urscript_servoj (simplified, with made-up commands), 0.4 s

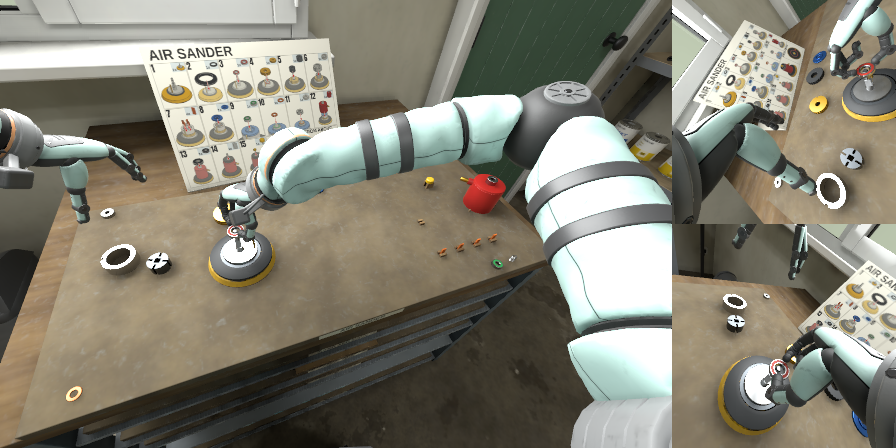R joints 105 54 -90 109 79 -51 85, 537 -9 98, -10 23 -97, 91 42 1, 12, tips 14 21 91, 14 55 92, 5 37 55. L joints 102 68 -78 98 109 -60 31, 599 150 165, 0 0 -100, -77 64 0, 81, tips 13 10 103, 18 -89 104, 3 -90 105. Torso joints 165. Base. Head -21 36. Camera 195 -31 477, 60 -29 -74, -35 -93 8
right: servoj([1.8287, 0.9402, -1.5644, 1.9027, 1.3825, -0.8843, 1.4883])
right: rq_move(216)
right: set_thumb([0.014, 0.021, 0.091])
right: set_index([0.014, 0.055, 0.092])
right: set_middle([0.005, 0.037, 0.055])
left: servoj([1.7729, 1.1933, -1.3656, 1.7025, 1.9037, -1.0549, 0.5356])
left: rq_move(0)
left: set_thumb([0.013, 0.010, 0.103])
left: set_index([0.018, -0.089, 0.104])
left: set_middle([0.003, -0.090, 0.105])
set_torso([0.165])
set_base([0.000, 0.000, 0.0000])
set_head([-0.3687, 0.6207])

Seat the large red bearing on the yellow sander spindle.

right: servoj([1.8324, 0.9336, -1.5867, 1.8996, 1.3592, -0.8644, 1.5004])
right: rq_move(228)
right: set_thumb([0.014, 0.023, 0.089])
right: set_index([0.015, 0.051, 0.090])
left: servoj([1.7763, 1.1945, -1.3647, 1.7030, 1.9062, -1.0578, 0.5366])
set_torso([0.164])
set_base([0.000, 0.000, 0.0002])
